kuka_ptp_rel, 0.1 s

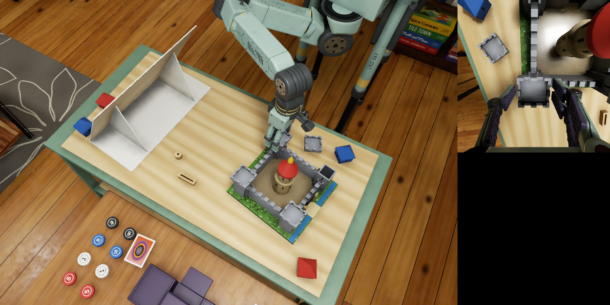R joints 55 110 -74 118 -65 93 -21, 619 59 124, 0 0 -100, 100 -5 0, 67. Torso joints 601. Base. Camera 1125 260 985, -38 -29 -88, -61 79 0

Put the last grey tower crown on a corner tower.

PTP_REL {A1 0.00, A2 0.19, A3 0.31, A4 -0.23, A5 0.30, A6 0.26, A7 -0.08}
